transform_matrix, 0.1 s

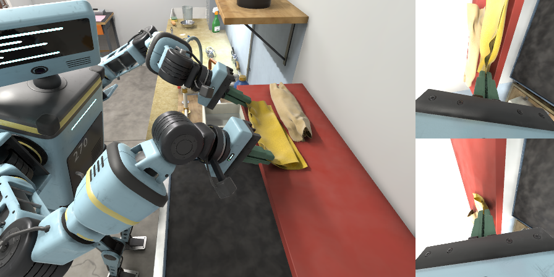R 681 -246 386, 80 34 -50, -46 -19 -87, 2. L 644 -34 383, 88 9 -47, -47 -4 -88, 2. Base. Camera 590 -599 746, -6 74 -67, 100 9 0
right matrix: 0.386 -0.460 0.799 0.681 -0.922 -0.192 0.335 -0.246 0.000 -0.867 -0.499 0.386; gripper: 0.002
left matrix: 0.096 -0.469 0.878 0.644 -0.995 -0.037 0.089 -0.034 -0.010 -0.882 -0.470 0.383; gripper: 0.002
base: 0.000 0.000 0.000

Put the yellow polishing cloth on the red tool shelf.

right matrix: 0.386 -0.460 0.800 0.681 -0.922 -0.192 0.335 -0.247 0.000 -0.867 -0.498 0.386; gripper: 0.017
left matrix: 0.096 -0.469 0.878 0.645 -0.995 -0.037 0.089 -0.034 -0.009 -0.882 -0.470 0.383; gripper: 0.017
